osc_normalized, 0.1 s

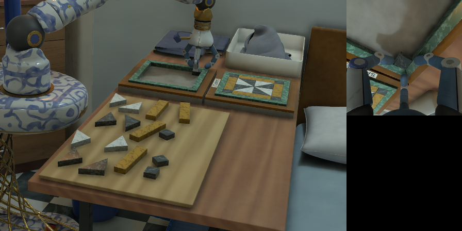R 503 447 42, 0 -1 -100, -2 100 -1, 47, tips 0 -32 133, 27 16 133, -28 16 133. Base. Camera 831 -1498 723, -19 90 -40, 97 24 7

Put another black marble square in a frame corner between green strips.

[0.001, -0.058, 0.036, 0.000, 0.000, -0.014, 0.33, 0.000, 0.000, 0.000, 0.000, 0.000, 0.000, 0.000, 0.000, 0.000, 0.000, 0.000, 0.000]
